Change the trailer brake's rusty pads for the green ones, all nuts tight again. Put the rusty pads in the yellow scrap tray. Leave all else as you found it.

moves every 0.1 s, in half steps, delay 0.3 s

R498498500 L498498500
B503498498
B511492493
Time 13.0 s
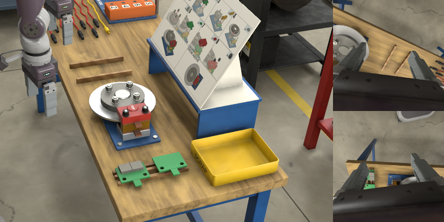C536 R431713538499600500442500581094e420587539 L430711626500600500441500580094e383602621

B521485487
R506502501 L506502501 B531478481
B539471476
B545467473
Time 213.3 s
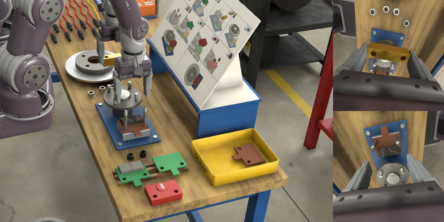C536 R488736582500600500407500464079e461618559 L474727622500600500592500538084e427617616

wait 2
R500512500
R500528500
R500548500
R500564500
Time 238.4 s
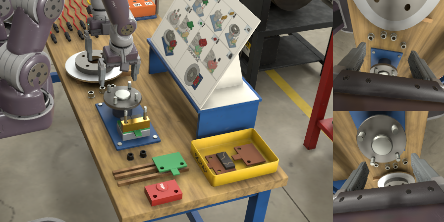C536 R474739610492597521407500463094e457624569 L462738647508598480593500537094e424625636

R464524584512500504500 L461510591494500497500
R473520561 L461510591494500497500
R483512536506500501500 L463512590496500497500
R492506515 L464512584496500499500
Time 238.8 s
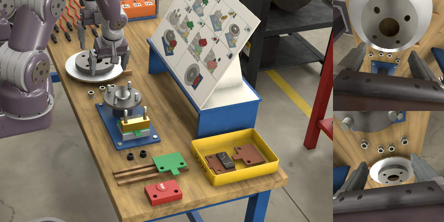C536 R465744632489595528407500463094e453632580 L454741668510596475593500537094e420631650

L467510574496500499500
Re500502498 L476506553498500498500e490522543
Re500502498 L486502530e496510530
L494502513
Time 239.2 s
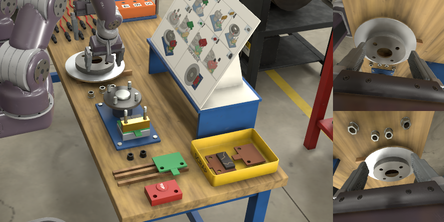C536 R461747642488594531407500463094e451637585 L446744686512595470593500537094e416638664

L497500504
hold
L498498498500500500500
hold
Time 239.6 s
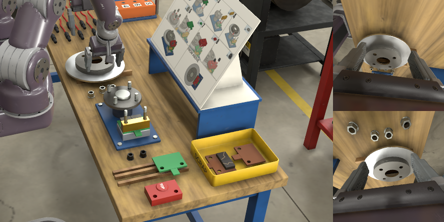C536 R461747642488594532407500463094e451638585 L442745696513594468593500537094e414641670

hold
hold
R501498496 L501496496
R501498494 L501496494
hold
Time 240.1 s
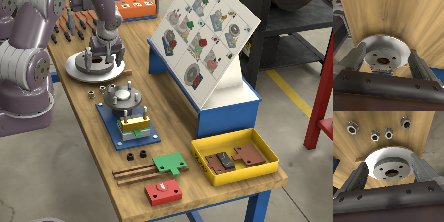C536 R461747642488594532407500463094e451638585 L441745697513594468593500537094e414642670

hold
L500498498
hold
R498504498 L498504498
R498516498500502500500 L498516498
R498536498500504500500 L500536498500504500500
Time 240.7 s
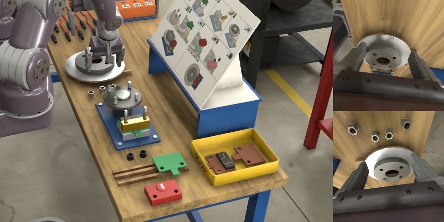C536 R462747641488594532407500463094e451637585 L442745696513594468593500537094e414641670

R498560498502506500500 L500560500500506500500
R498568500502506500500 L500568500500506500500
R498558500 L500560498
R496544499500502500500 L499544494502502500500
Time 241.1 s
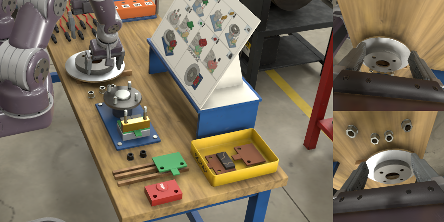C536 R461752641488594531407500464094e452641586 L442750696512594468593500536094e415645671

R495530503 L499528490
R495516507 L504516486
R494504511 L504506484
R495500509 L504498486
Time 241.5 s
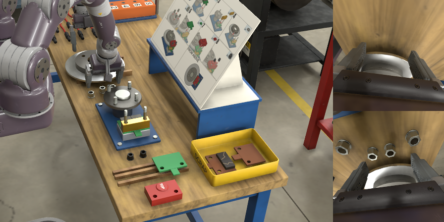C536 R461765642488594532406500467094e452652589 L442763696511594467594501533094e417655675

hold
R497498508 L502498488
hold
hold
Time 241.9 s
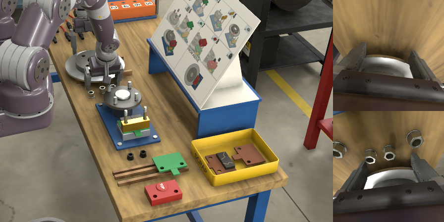C536 R460767643489594531405500468094e452654590 L442766695510594469595500532094e418656674

R496492512 L502492484
R494484513 L505486480
R494468515 L505472480
R494450515 L503458480
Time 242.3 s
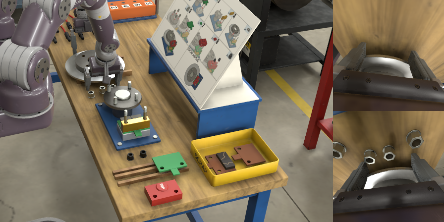C536 R460767643489594531405500468094e452654591 L443766695510595469595500532094e418656674

R494434515 L501444480
R496426516 L501438478
R498422516 L503434478
R498422512 L505436477
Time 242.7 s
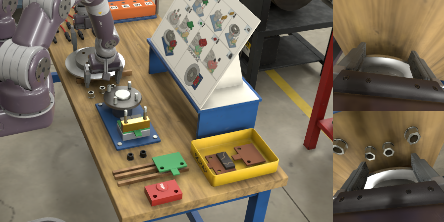C536 R460765643489595530405499469094e451650590 L443762695510595470595500531094e418651672

R504426501 L511438465
R510436487 L517446450
R519452468 L524462433
R523468455506496501500 L530478417492496497500
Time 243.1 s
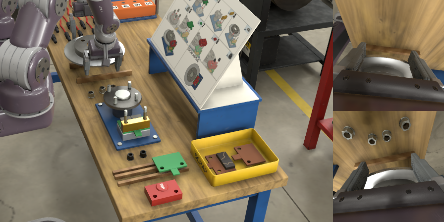C536 R460750642489595530405499468094e450639587 L443748694510595470595500531094e416641668

R528480449 L533488412
R528486447506496501500 L533492412492496497500
R526488447 L531492412
R526488447 L531492412492496499500
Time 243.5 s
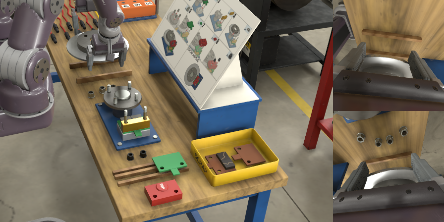C536 R465742633489595530405500468094e452631579 L447740685510595471595500532094e417633661

R526488447506496501500 L531494412
R526490445 L531494412492496499500
R526490445 L533492410
R526490445504496501500 L533492412492496497500
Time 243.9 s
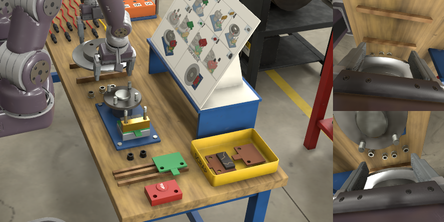C536 R472741618489595530406500467094e456628570 L454740670511595471594500533094e421630653

R526490445 L531492412
R526492445 L533492412492496499500
R526494443504498501500 L533492412
R524494445 L533494414
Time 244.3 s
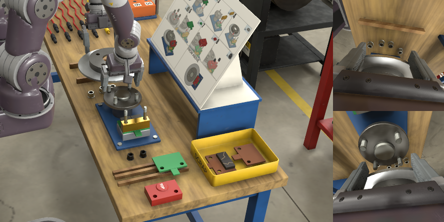C536 R478741605488595530406500466094e460626560 L460740656511595471594500534094e425627644

R521498451504498501500 L530496419492496497500
R518504458 L526500429
R509518477 L517514450
R500530498504500501500 L511526469
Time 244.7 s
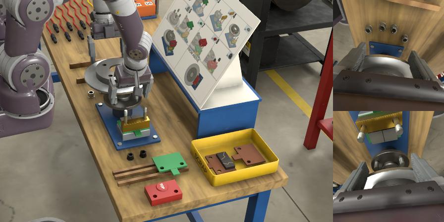C536 R485741588488595530407499464094e464626552 L468740639511595472593500536094e429627636

R495530509 L505528480
R492520513 L502520484
R492508513 L502506484
R492496511506500501500
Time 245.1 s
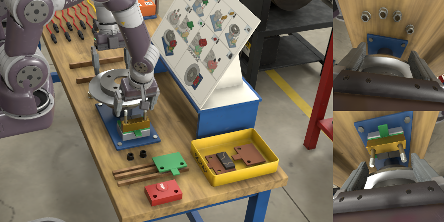C536 R489746580488595530407500463094e468630548 L471745630512595472593499537094e433630632

R492492511 L502492484
hold
hold
R494498515 L502496488
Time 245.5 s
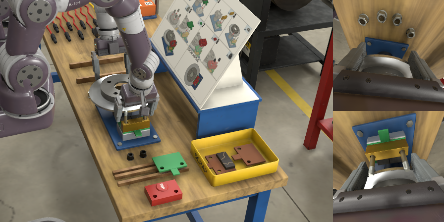C536 R489750580488595530407500463094e469633549 L471749630512595471593499537094e434633633

R494504515 L502500488492498499500
R494506513 L502502488
R494504511 L502504486
R494504511 L502504486
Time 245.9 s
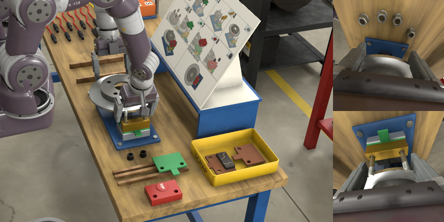C536 R489751580488595530407500463094e469633549 L471749631512595471593499537094e434633633

R494502511 L502502486
R494498511 L502498486
hold
hold
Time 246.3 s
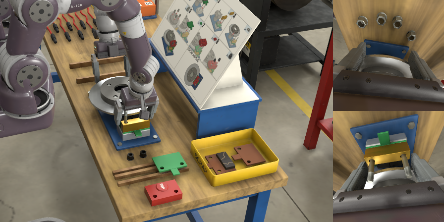C536 R489754580488595530407499463094e470636549 L471752631512595471593499537094e435635634

R494500511 L502500486
R494508511 L502508486
R494512511 L504512486
R495510509 L502512486
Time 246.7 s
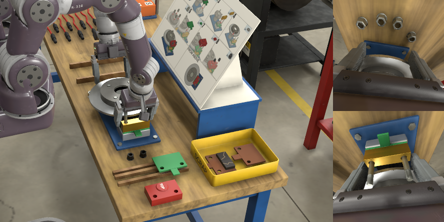C536 R489754580487595530407499463094e471636550 L471753631512595471593499537094e435636634

R497506506 L501506490
R498502500 L499500496
R501498494 L496496501
R504496486 L495498505
